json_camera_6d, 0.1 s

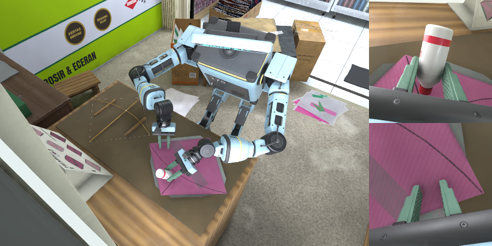R -102 114 1240, -2 88 47, -100 -2 1, 30. L -74 230 1089, -81 58 9, -43 -68 59, 36. Base. Camera 1034, 1 -66 -75
{"right": {"position": [-0.102, 0.114, 1.240], "rotation": [-0.020, 0.467, -0.884, -1.000, -0.025, 0.009], "gripper": 0.030}, "left": {"position": [-0.074, 0.230, 1.089], "rotation": [-0.406, -0.442, -0.800, -0.426, -0.683, 0.593], "gripper": 0.036}, "base": [0.000, 0.000, 0.000]}

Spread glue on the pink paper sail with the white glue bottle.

{"right": {"position": [-0.102, 0.117, 1.244], "rotation": [-0.020, 0.472, -0.882, -1.000, -0.024, 0.010], "gripper": 0.030}, "left": {"position": [-0.087, 0.244, 1.075], "rotation": [-0.390, -0.430, -0.815, -0.465, -0.672, 0.577], "gripper": 0.000}, "base": [0.000, 0.000, 0.000]}
